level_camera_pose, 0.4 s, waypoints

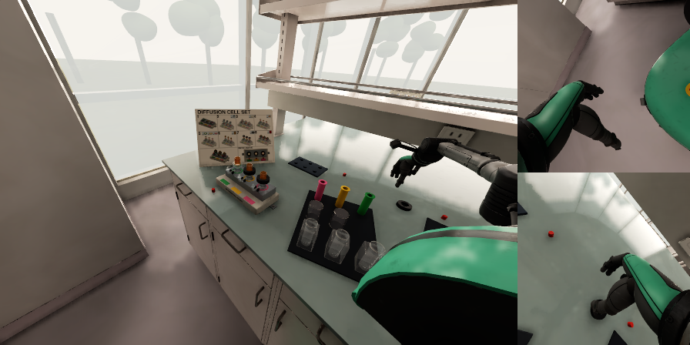R 598 385 591, 0 100 0, 46 0 89, 63, tips 15 8 124, 24 86 125, 7 86 126, -10 40 66, -21 39 60. L -311 924 -182, -7 98 -20, 47 -14 -87, 96, tips 15 12 123, 21 -106 124, 4 -106 125, -13 -107 122, -28 -104 102. Base. Head -32 28. Camera 1342, 3 54 84, 100 -5 0
R649596398500600500546500589063t500500500i500500500m500500500r500500500l500500500 L422731204493598480547486413096t500500500i500500500m500500500r500500500l500500500 B500500500 E500500

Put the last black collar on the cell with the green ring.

R663611385500600499582500557063r500500499l501499499
